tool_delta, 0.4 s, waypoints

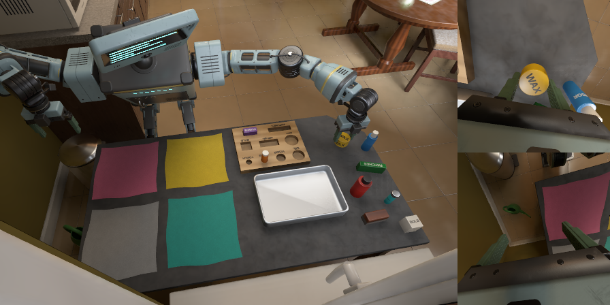R -612 712 607, 0 100 0, 99 0 16, 110. L 464 859 684, 0 100 1, 99 0 16, 55. Base. Camera 925, -1 81 58, 100 1 0

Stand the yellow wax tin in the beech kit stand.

R500500500 L541346484500499500497
